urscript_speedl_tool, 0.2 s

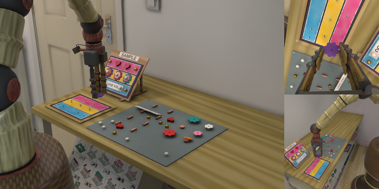R -196 635 1547, 1 100 1, 36 -1 93, 43. Base. Camera 716, -1 39 92, 100 3 0

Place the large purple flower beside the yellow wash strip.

speedl(in_tool([0.222, 0.036, 0.019, 0.02, -0.01, 0.03]), a=5)
rq_move(174)
set_base([0.000, 0.000, 0.00])
